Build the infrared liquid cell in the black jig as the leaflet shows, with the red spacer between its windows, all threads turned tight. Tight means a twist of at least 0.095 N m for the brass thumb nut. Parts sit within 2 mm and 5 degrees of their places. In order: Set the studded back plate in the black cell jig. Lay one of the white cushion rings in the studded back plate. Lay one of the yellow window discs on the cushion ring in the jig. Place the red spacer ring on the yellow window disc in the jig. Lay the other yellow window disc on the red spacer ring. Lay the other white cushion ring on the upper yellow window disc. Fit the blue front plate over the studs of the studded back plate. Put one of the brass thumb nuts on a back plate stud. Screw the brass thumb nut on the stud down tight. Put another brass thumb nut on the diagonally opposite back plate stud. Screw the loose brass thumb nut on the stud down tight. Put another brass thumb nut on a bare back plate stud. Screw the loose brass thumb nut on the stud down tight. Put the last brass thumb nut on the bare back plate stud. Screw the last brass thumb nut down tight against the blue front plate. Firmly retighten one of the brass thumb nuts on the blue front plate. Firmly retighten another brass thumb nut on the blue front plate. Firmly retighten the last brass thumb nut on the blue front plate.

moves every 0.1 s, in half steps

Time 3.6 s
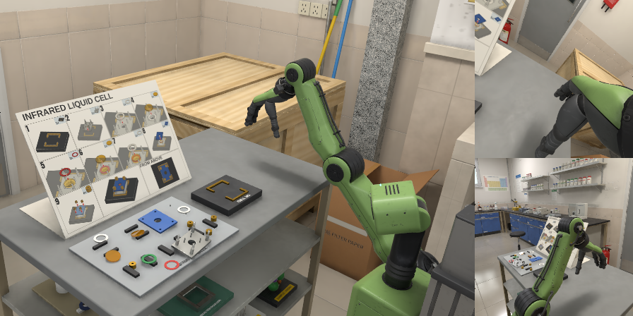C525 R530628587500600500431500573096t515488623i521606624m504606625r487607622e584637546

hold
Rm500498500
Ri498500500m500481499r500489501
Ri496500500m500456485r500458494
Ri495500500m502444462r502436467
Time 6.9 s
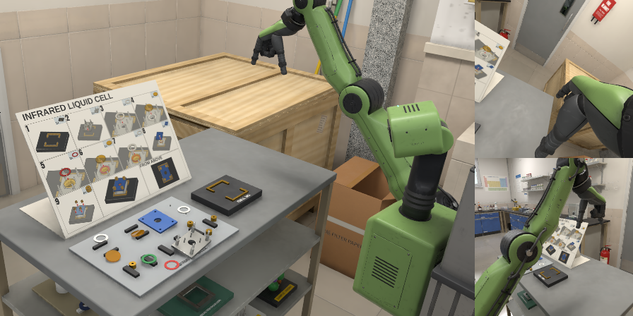C525 R530579587500600501432499573072t515488623i516605624m506543574r490540566e587587543

R500452500e502452498
R500452500e502452498
R500452500e500454498
R498452500e500456500
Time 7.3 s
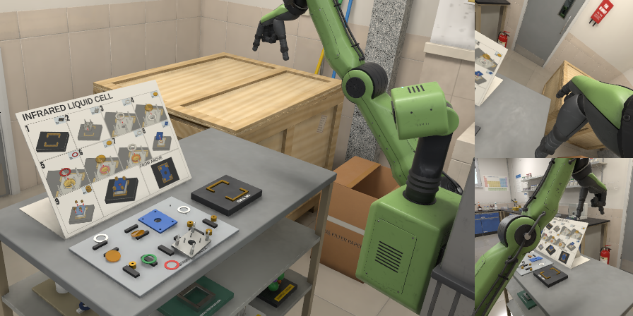C525 R530569587500600501432499573072t515488623i516605624m506543574r490540566e587577543

R498454502e498458502
R498452502e500454498
R500454500e500456500
R500452500e500456502
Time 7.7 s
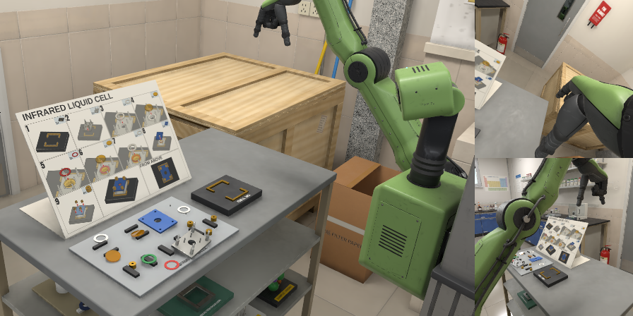C525 R530560587500600501432500573072t515488623i516605624m506543574r490540566e587567543

R500452500e502452498
R500450500e505450497
R500450500e500454498
R498452500e500456500
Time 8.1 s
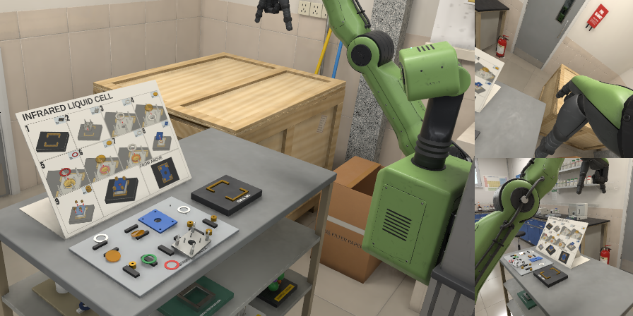C525 R530549587500600501432499573072t515488623i516605624m506543574r490540566e587557543

R498454502e498458502
R498458500e493464507
R500464500e483480517
R500472500e485486516
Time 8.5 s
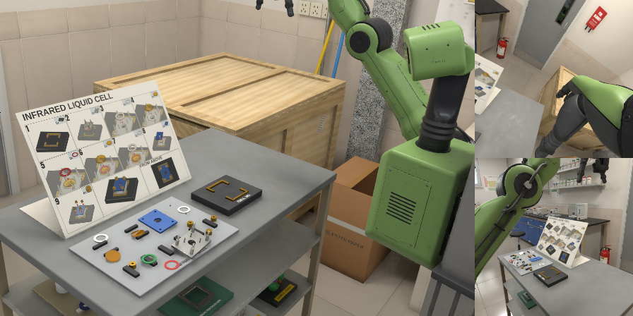C525 R530541587500600500431500573072t515488623i516605624m506543574r490540566e585550545

R500480502e493486507
R500486500e500486502
R502492498e500492500
Re500498498
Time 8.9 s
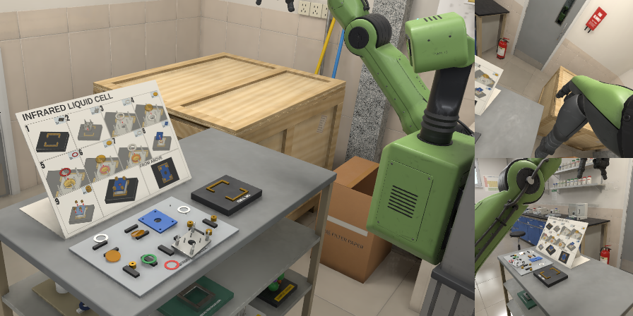C525 R530539587500600500431500573072t515488623i516605624m506543574r490540566e584547546

hold
R500498500
hold
hold
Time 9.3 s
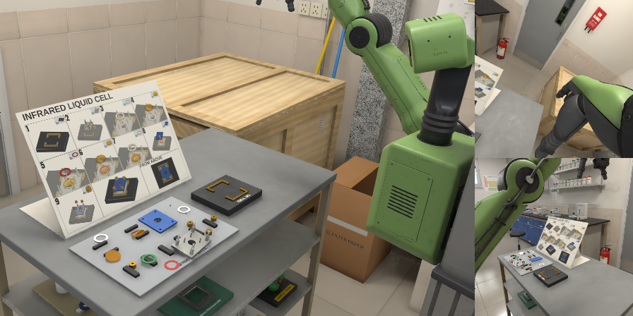C525 R530538587500600500431500573072t515488623i516605624m506543574r490540566e585547546

R500496500e498500502
R500492500e498494502
R500484500e500484500
R500476498e500476500
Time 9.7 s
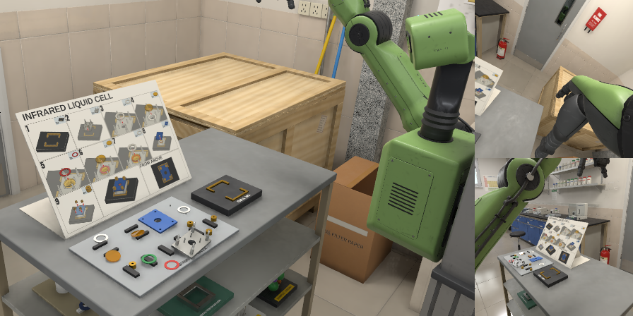C525 R530536587500600500431500573072t515488623i516605624m506543574r490540566e584546546

R500468498e500468500
R498462500e500462498
R498456500e503452496
R500450500e510440488
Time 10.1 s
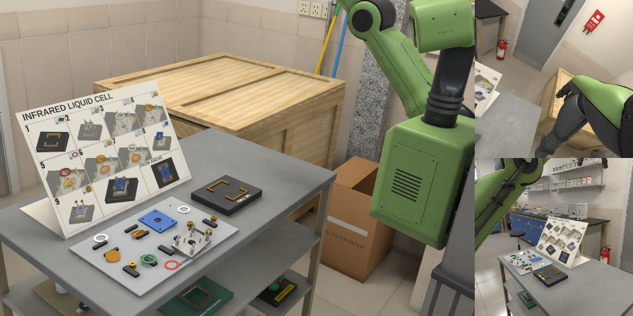C525 R530528587500600500431500573072t515488623i516605624m506543574r490540566e585537545

R500444500e519428481
R500446500e512438488
R500450500e503450496
R498452502e500454498
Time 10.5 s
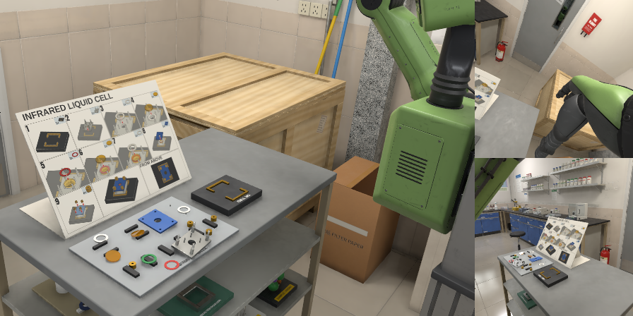C525 R530517587500600501432500573072t515488623i516605624m506543574r490540566e587524543

R498450502e503450496
R500450500e502452498
R500452498e500456500
R498454500e500456500
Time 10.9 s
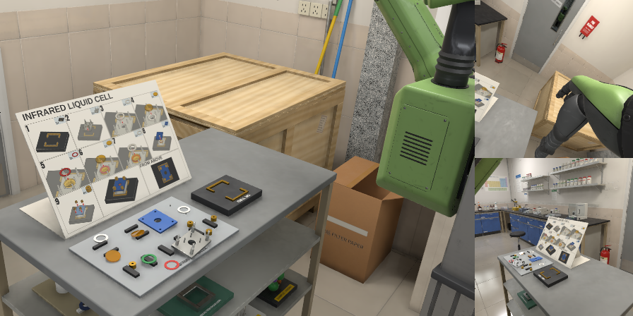C525 R530507587500600501432499573072t515488623i516605624m506543574r490540566e587514543

R498454502e500454500
R500452502e502454498
R500450500e502452498
R500450500e502452498
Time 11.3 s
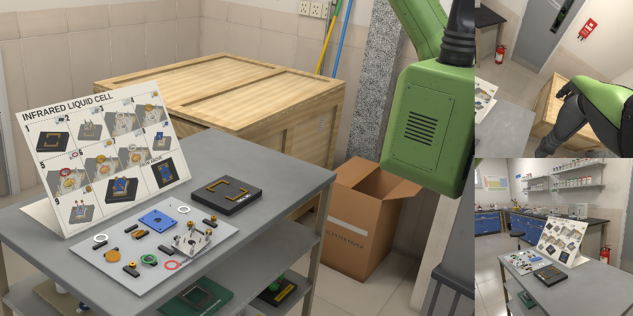C525 R530497587500600501432499573072t515488623i516605624m506543574r490540566e587504543

R498450500e502452498
R498454500e498458502
R498454500e498458502
R500454500e500456500
